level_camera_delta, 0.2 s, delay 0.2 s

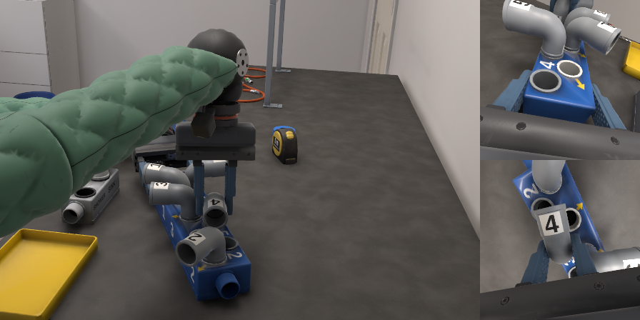R -24 379 722, 1 98 -18, -100 0 -8, 30. L -100 428 888, 32 28 -90, -94 0 -33, 75. Camera 461, 1 39 92, 100 -4 0

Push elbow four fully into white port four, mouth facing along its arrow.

R504496501501454500470 L500510500502500500490
